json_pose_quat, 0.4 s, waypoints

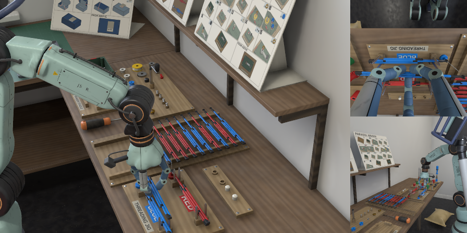R 357 -149 90, 6 -1 -100, 49 87 2, 15, tips 0 -15 145, 10 5 145, -19 10 147. Base. Camera 73 -1149 952, 29 80 -53, 93 -36 -4
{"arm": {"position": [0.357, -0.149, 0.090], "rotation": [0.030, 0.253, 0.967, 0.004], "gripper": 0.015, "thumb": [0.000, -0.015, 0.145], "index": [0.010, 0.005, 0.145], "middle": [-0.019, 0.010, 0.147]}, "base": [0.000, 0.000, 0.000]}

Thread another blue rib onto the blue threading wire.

{"arm": {"position": [0.354, -0.150, 0.090], "rotation": [0.030, 0.257, 0.966, -0.002], "gripper": 0.000, "thumb": [0.000, -0.013, 0.144], "index": [0.005, 0.004, 0.143], "middle": [-0.009, 0.004, 0.143]}}
